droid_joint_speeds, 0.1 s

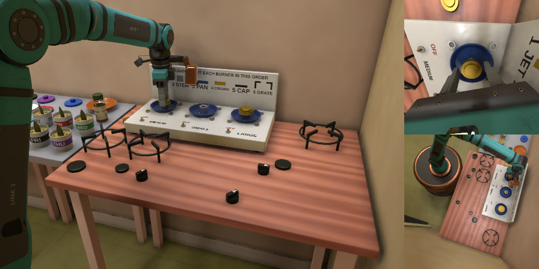R joints -17 16 91 0 73 71, 779 224 85, 0 0 -100, 81 59 0, 56. Camera 45 -569 522, 67 56 -48, 63 -77 -2

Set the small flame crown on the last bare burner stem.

[0.00, 0.00, -0.02, 0.00, 0.02, 0.00, 0.49]
